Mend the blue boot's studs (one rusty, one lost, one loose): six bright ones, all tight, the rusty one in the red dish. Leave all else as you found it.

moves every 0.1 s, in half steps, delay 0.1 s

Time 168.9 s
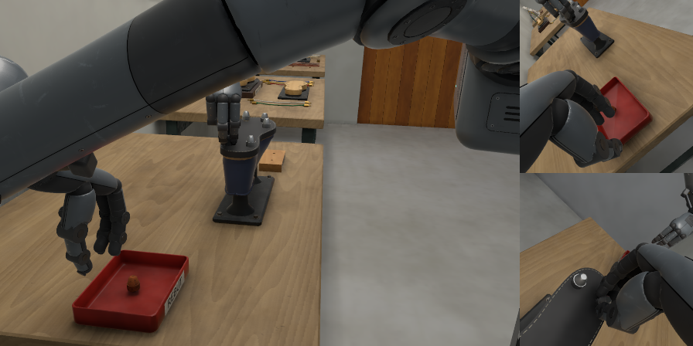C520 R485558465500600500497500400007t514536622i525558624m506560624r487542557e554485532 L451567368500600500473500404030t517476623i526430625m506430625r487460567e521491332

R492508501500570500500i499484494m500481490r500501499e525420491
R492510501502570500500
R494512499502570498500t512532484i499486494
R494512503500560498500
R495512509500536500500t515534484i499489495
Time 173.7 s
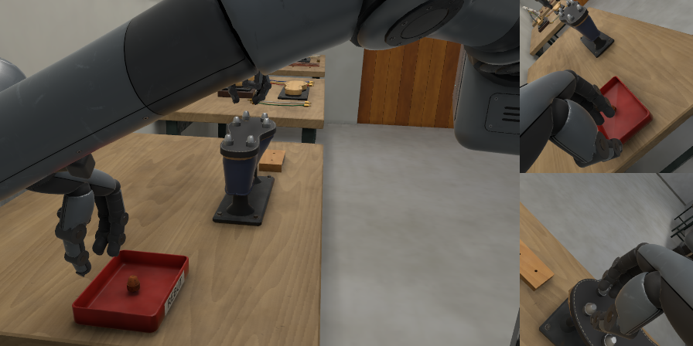C520 R491548515500600500600500507029t516524624i526570624m506569624r487540566e550483526 L451568368500600500473500404030t517476623i526430625m506430625r487460567e521491332

hold
R500520502
R500540502
R500544500
R500534500t500502500i500499500m500498500
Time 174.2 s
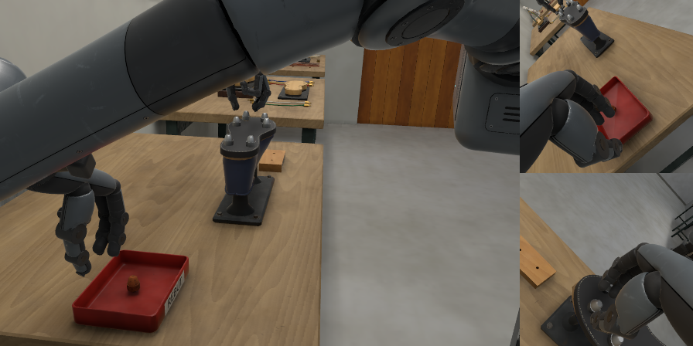C520 R491553515500600500600500508029t516524624i526570624m506569624r487540566e549486526 L451567368500600500473500404030t517476623i526430625m506430625r487460567e521491332

R500526500t501504499i500500501m500499500
R500520500t501509498i500498499m500497499r500500498
Rt501513497i500495499m500497499r500500497
R502510502t501515496i499492498m500496499
Rt501512497r500500497
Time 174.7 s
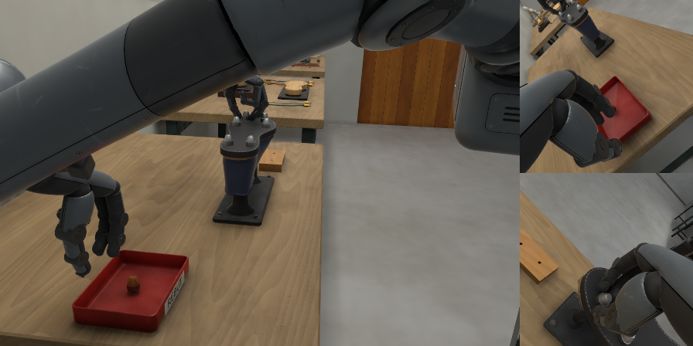C520 R490558515500600500600500507014t517534622i525566624m506563622r487540564e548489525 L451568367500600500473500404030t517476623i526430625m506430625r487460567e521491332

Rt501510497i500495499m500497499r500500497
Rt501511497m500497499
R502504502498506500500i500496500r500500497e502494500
R504504501498544500500e501498504
R504504501500584498500t502511496i500495499m500496499r500501497
